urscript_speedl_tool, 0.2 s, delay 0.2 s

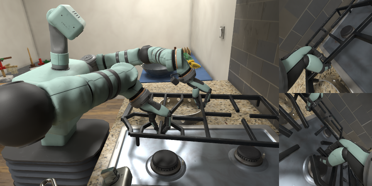R 40 334 487, 0 100 1, 98 0 -20, 0, tips 13 35 103, 18 42 104, 4 37 103. L 207 332 631, -1 100 1, -98 -1 21, 0, tips 13 -35 104, 18 -43 106, 3 -37 103. Base. Camera 547, -3 38 92, 100 7 0

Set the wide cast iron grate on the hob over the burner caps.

speedl(in_tool([-0.138, 0.029, 0.045, -0.01, -0.01, -0.13]), a=5) # right
rq_move(255) # right
set_thumb([0.000, 0.000, 0.000]) # right
set_index([0.000, 0.000, 0.000]) # right
set_middle([0.000, 0.000, 0.000]) # right
speedl(in_tool([0.119, -0.004, 0.046, -0.04, -0.01, -0.14]), a=5) # left
rq_move(255) # left
set_thumb([0.000, 0.000, 0.000]) # left
set_index([0.000, 0.000, 0.000]) # left
set_middle([0.000, 0.000, 0.000]) # left
set_base([0.000, 0.000, 0.00])
